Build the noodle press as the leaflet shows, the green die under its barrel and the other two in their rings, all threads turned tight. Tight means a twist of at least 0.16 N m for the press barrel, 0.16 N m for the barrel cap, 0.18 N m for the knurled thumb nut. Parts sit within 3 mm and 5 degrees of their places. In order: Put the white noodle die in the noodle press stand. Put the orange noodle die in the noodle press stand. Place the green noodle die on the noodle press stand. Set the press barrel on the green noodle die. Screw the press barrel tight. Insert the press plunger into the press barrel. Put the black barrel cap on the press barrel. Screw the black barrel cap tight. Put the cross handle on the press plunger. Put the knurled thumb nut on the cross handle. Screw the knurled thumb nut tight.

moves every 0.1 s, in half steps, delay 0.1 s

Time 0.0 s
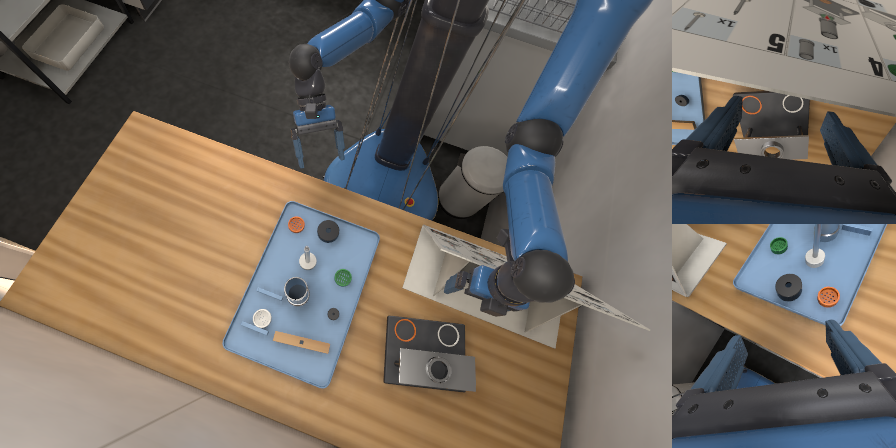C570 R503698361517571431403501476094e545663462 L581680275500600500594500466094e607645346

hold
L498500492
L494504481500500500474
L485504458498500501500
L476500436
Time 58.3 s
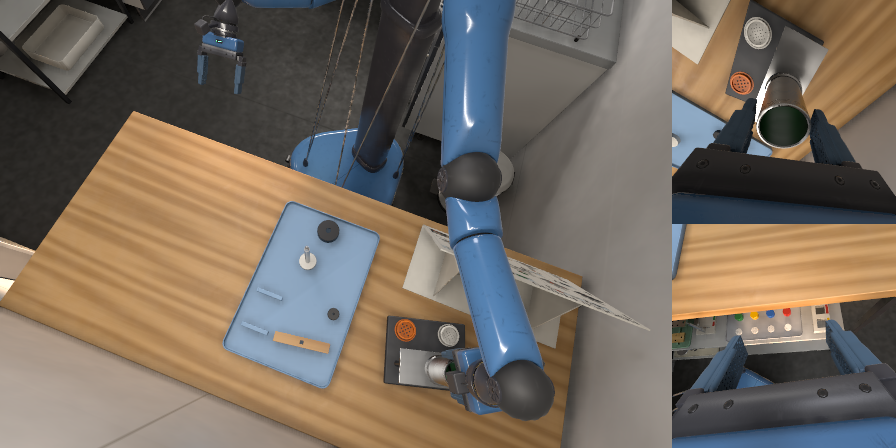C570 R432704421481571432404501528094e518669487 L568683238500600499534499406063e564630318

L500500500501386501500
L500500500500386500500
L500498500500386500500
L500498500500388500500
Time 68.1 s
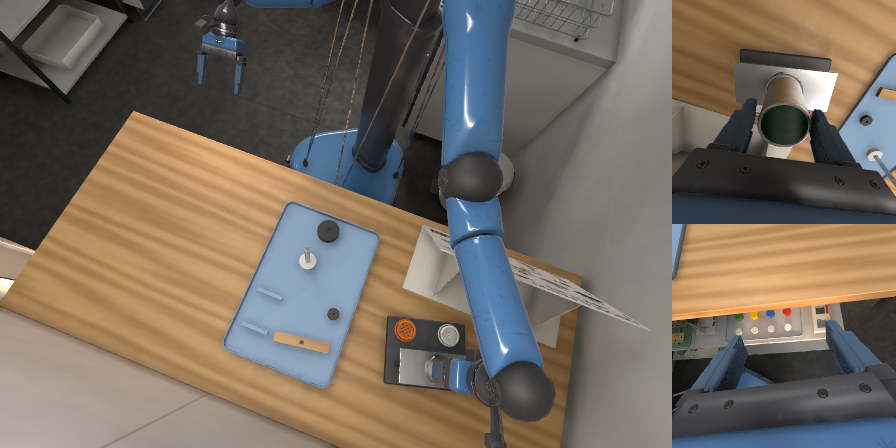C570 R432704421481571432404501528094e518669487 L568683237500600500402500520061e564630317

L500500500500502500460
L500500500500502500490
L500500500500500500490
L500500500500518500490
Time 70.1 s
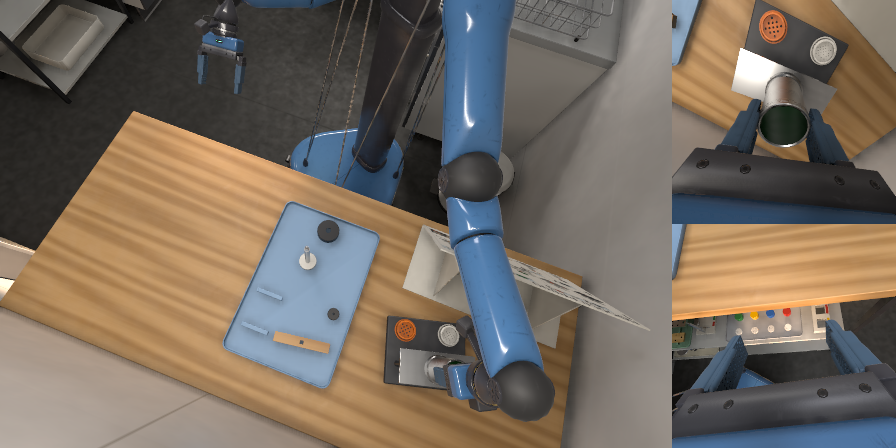C570 R432704421481571432404501528094e518669487 L568683238500600500599500487054e564630317

L500498500500614500500
L500498500500614500500
L500498500500614500500
L500498500500614500500
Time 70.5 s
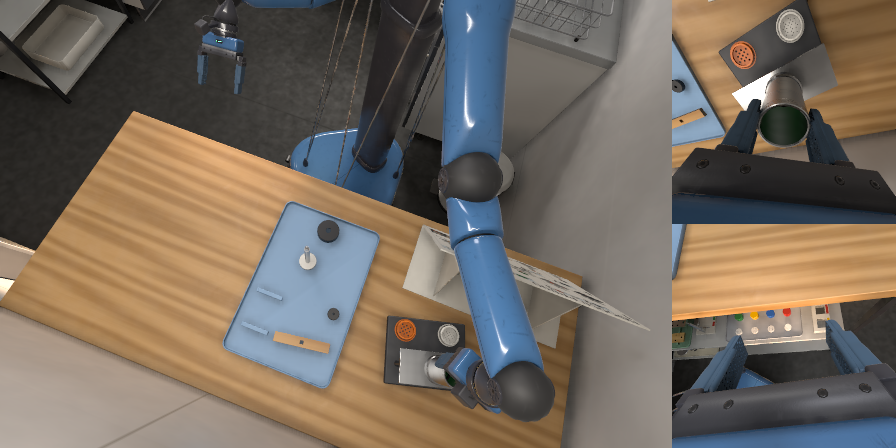C570 R432704421481571432404501528094e518669487 L568683238500600500554500416054e564630317

L500498500500614500500
L500498500500614500500
L500498500500614500500
L500498500500614500500
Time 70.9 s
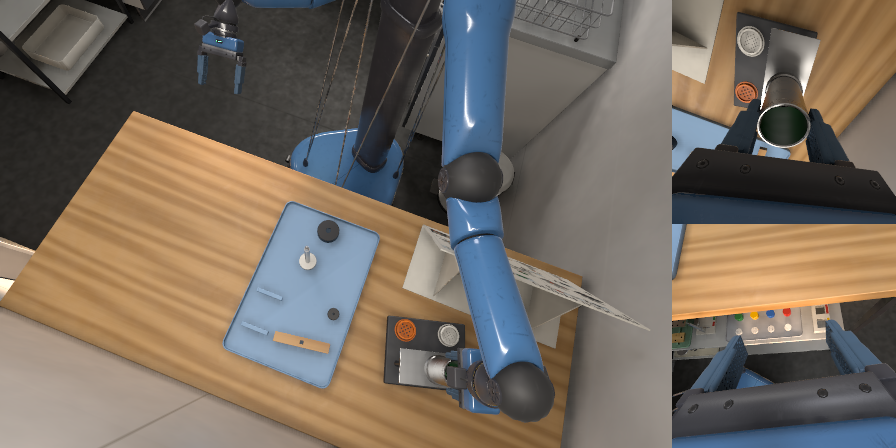C570 R432704421481571432404501528094e518669487 L568683238500600500470500405054e564630317

L500498500500614500500
L500498500500604500500
L500498500500584500500
L500498500500556500500
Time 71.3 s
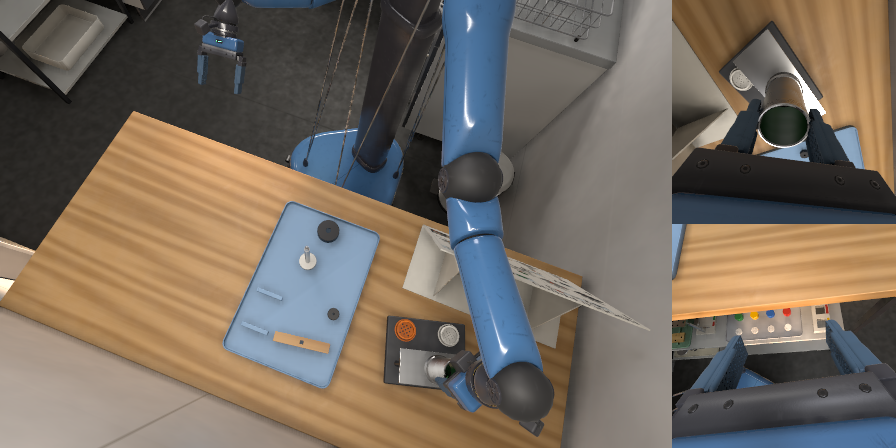C570 R432704421481571432404501528094e518669487 L568683237500600500410500456054e564630317

L500498500500526500500
hold
hold
L500498500500500500510
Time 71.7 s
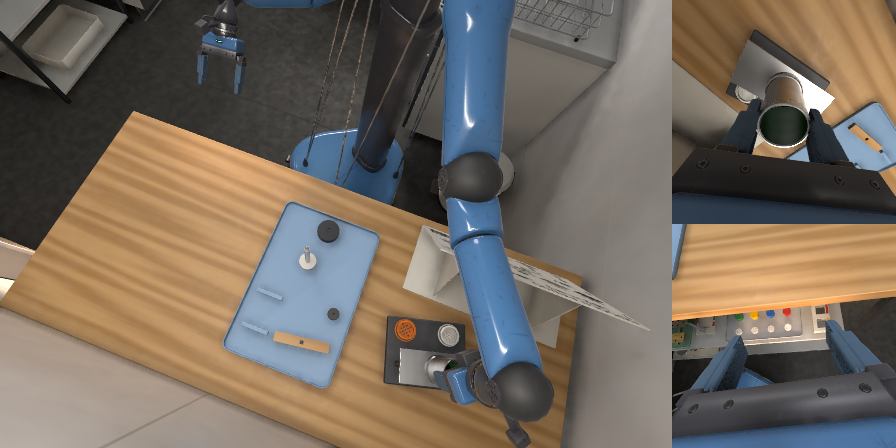C570 R432704421481571432404501528094e518669487 L568683237500600500404500474054e564630317

L500498500500500500509
hold
hold
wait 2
L500500503500494500500
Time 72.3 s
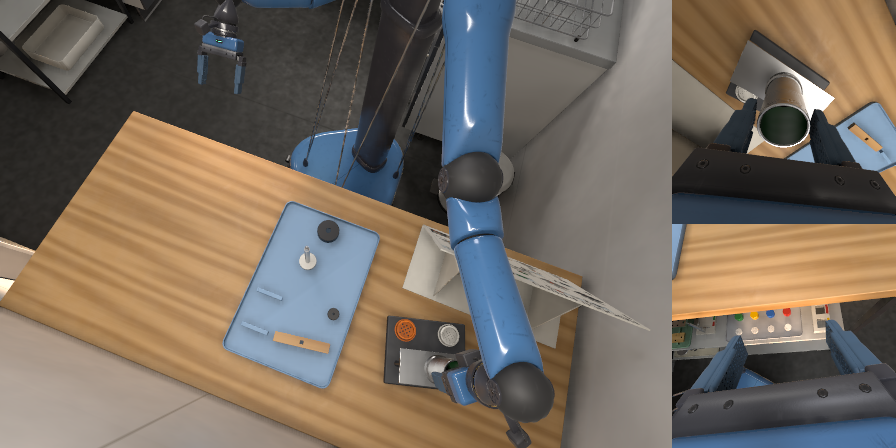C570 R432704421481571432404501528094e518669487 L568683237500600500404500474063e564630317

L500500503500468500500
L500500500500438500500
L500500500500414500500
L500500500499398501500
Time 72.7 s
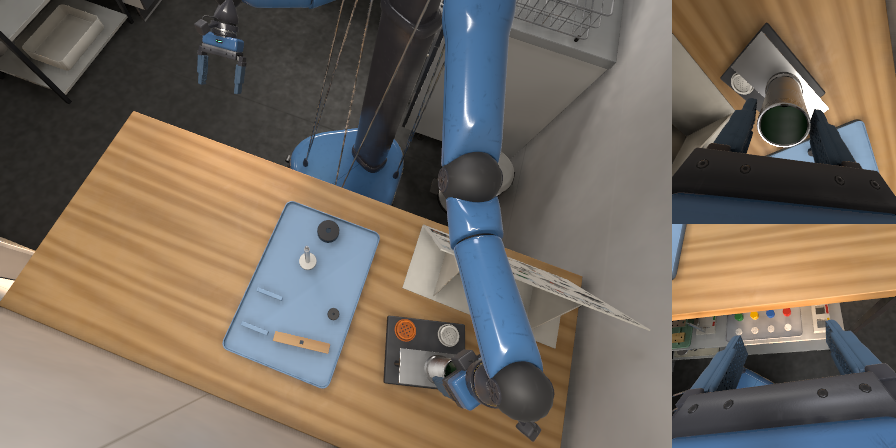C570 R432704421481571432404501528094e518669487 L568683237500600500423500436063e564630317

L500500500499392501500
L500500500500392500500
L500498500500394500500
L499498501500394500500
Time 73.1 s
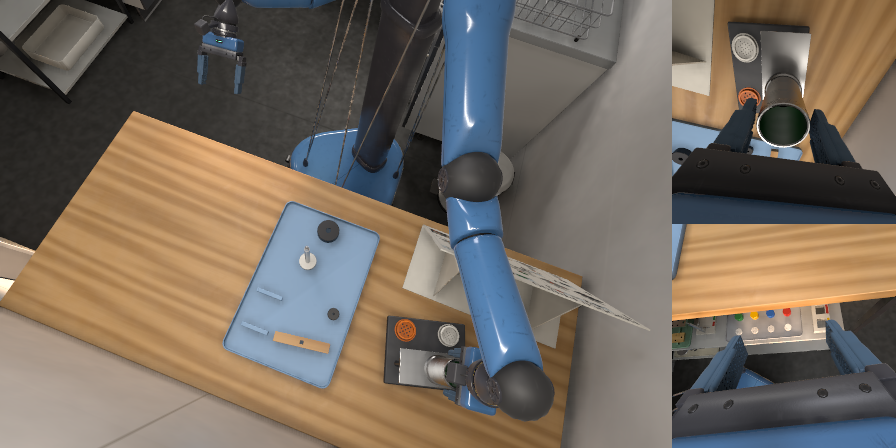C570 R432704421481571432404501528094e518669487 L568683237500600499495499400063e564630317

L500500503501392501500
L500500500501390501500
L500500500500392500500
L500500500500396500500
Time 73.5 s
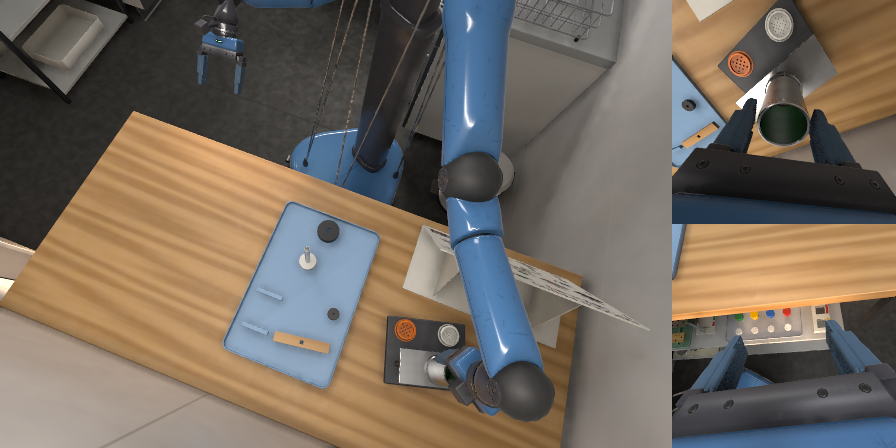C570 R432704421481571432404501528094e518669487 L568683237500600500570500429063e564630317

L500498500500410500500
L500498500500430500460
L500500500500462500460
L501500501500488500460
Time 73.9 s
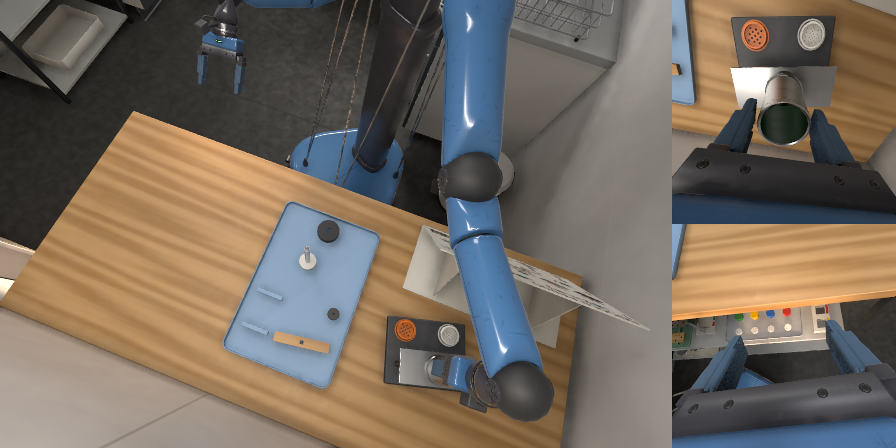C570 R432704421481571432404501528094e518669487 L568683237500600500596500473063e564630317

hold
L500500500500500500460
L500500500500502500490
L500500500500506500490
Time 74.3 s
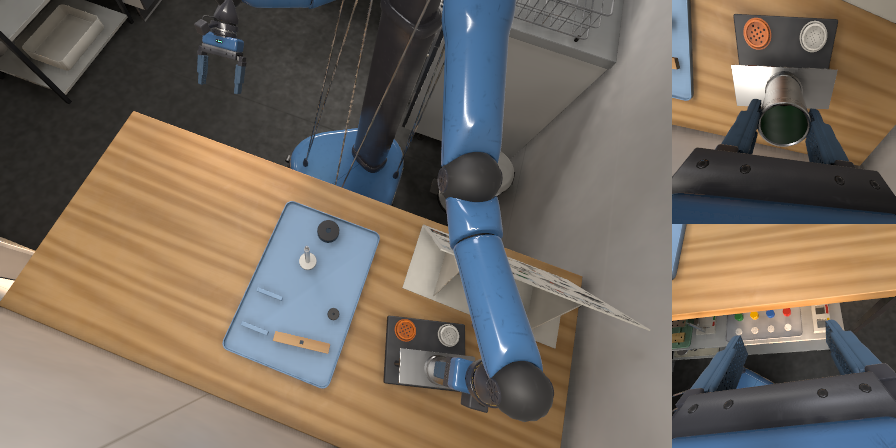C570 R431704421481571432404501528094e518669487 L568683237500600500597500474053e564630317

L500500500500532500490
L500500500500562500500
L500500500500584500500
L500500500500598500500
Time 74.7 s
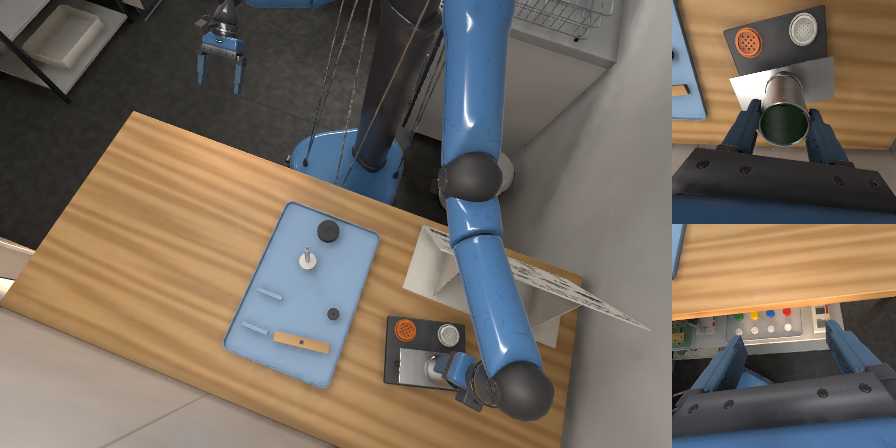C570 R432704421481571432404501528094e518669487 L568683237500600500578500437053e564630317

L500500500500604500500
L500500500500606500500
L500500500500606500500
L500500500500602500500
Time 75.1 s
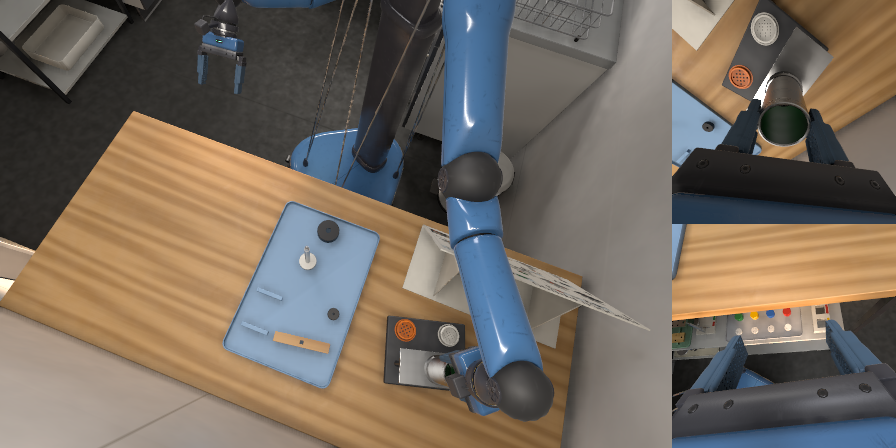C570 R432704421481571432404501528094e518669487 L568683238500600500508500400053e564630317

L500500500500588500500
L500498500500568500500
L501498499499542499500
L501500499499516499500
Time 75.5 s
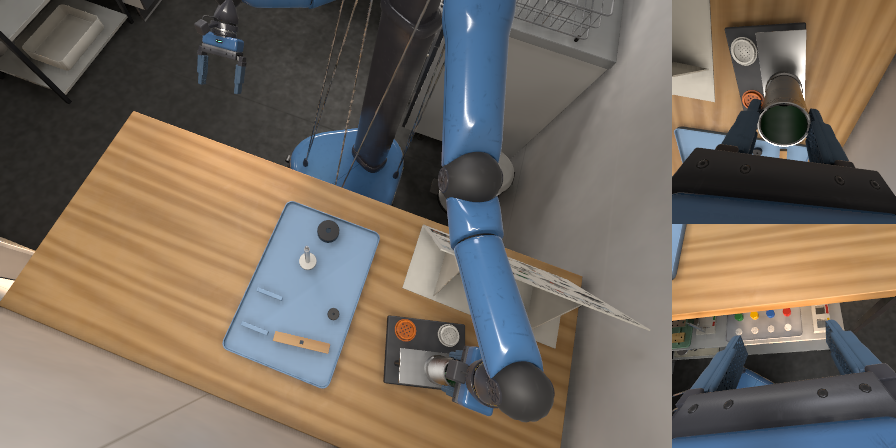C570 R432704421481571432404501528094e518669487 L568683238500600500461500408053e564630317

hold
hold
L500496500
L500494500500502500513
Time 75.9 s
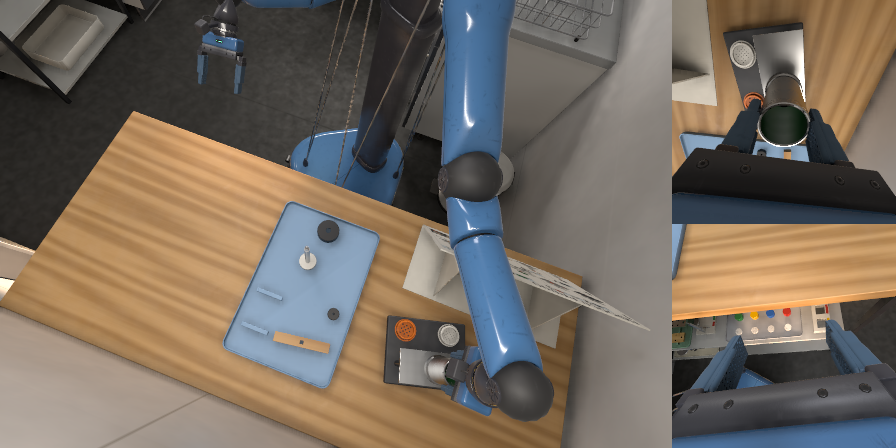C570 R432704421481571432404501528094e518669487 L568683238500600500460500408053e564630317

hold
hold
hold
hold
